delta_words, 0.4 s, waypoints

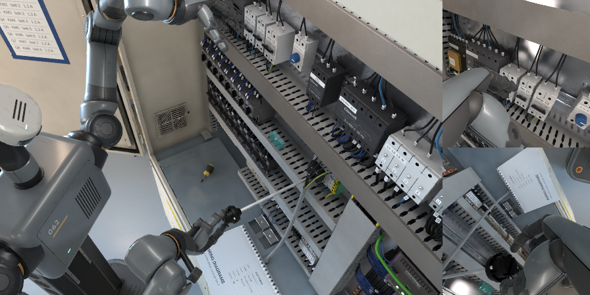R -21 758 398, 68 3 73, -9 99 5, 27, tips 17 16 124, 26 76 125, 6 44 75, -13 40 67. L 9 459 736, 71 68 -17, -23 0 -97, 96, tips 17 13 122, 29 -106 123, 6 -107 125, -18 -107 121. Camera 1974, -2 77 64, 100 2 0

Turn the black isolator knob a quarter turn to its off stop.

R right 11 away 13 close 12t500511500i499490500m500500500r500500500 L left 1 up 1 near 1 tipaway 0
